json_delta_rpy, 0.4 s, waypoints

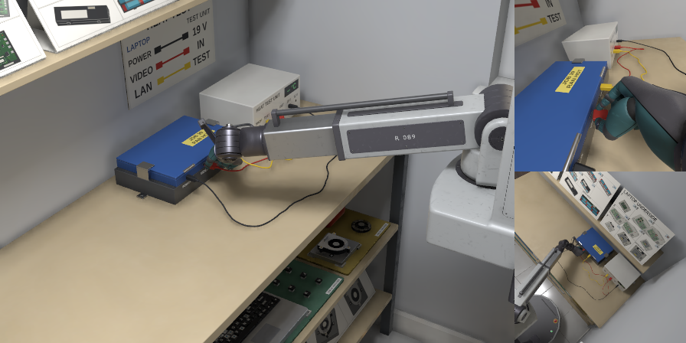R 776 98 71, 70 4 -71, -6 -99 -11, 0, tips 7 36 120, 16 64 122, 7 33 70, -8 29 64, -17 31 57. Base. Camera -300 1497 1074, 47 -72 -51, -84 -54 -2

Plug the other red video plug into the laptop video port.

{"arm": {"position": {"x": 1.3, "y": 1.4, "z": 0.1}, "rotation": {"roll": -5.7, "pitch": 2.9, "yaw": 0.8}, "thumb": {"thumb_x": 13.7, "thumb_y": 33.1, "thumb_z": -17.1}, "index": {"index_x": 8.2, "index_y": -40.6, "index_z": -19.5}, "middle": {"middle_x": 0.0, "middle_y": 0.0, "middle_z": -0.2}, "ring": {"ring_x": -0.3, "ring_y": 0.1, "ring_z": -1.2}, "little": {"little_x": 0.6, "little_y": 0.0, "little_z": 0.5}}, "base": {"forward": 0.3, "left": -0.4, "turn_left": 0.0}}
